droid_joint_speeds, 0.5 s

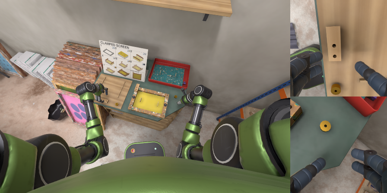R joints 25 -5 114 29 -112 47, 454 -339 85, 39 -17 -90, 31 -90 31, 40, tips 0 -29 145, 12 28 146, -12 28 147. L joints 15 4 101 27 -76 137, 535 291 75, 0 0 -100, 88 -47 0, 51, tips 0 35 146, 12 -33 147, -12 -34 147. Torso joints 712. Base. Head -5 62. Camera 97 -5 859, 47 -4 -88, -8 -100 0

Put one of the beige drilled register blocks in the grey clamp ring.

[0.06, 0.00, 0.00, -0.08, -0.01, -0.25, 0.68, 0.000, 0.000, 0.000, 0.000, 0.000, 0.000, 0.000, 0.000, 0.000, 0.04, -0.02, -0.13, -0.02, 0.16, 0.01, 0.59, 0.000, 0.000, 0.000, 0.000, 0.000, 0.000, 0.000, 0.000, 0.000, 0.000, 0.000, 0.000, 0.000, 0.00, 0.00]
